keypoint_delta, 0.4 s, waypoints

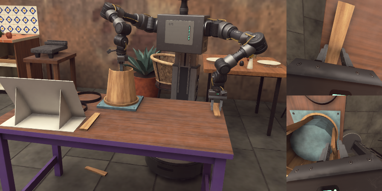R -140 437 1767, 0 99 12, -4 -12 99, 26. L 478 626 1583, 1 100 0, -99 1 17, 39. Base. Camera 1380, 1 33 95, 100 -2 0

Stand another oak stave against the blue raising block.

R500473499501499499501499499 L499487500540500494463500507 B500500500
